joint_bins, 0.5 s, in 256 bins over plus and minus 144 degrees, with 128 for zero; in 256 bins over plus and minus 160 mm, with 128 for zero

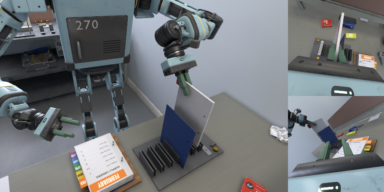R joints 20 49 -45 96 13 32 45, 443 -187 891, 64 76 11, 74 -59 -32, 36. L joints 85 43 -78 117 34 -88 -102, 541 194 1034, 69 10 -71, 13 -99 -2, 7. Torso joints 495. Base. Camera 930 -164 1385, -71 35 -61, 40 91 7

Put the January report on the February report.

138 117 131 112 112 139 104 83 137 125 135 126 141 119 128 0 128 128 128 128
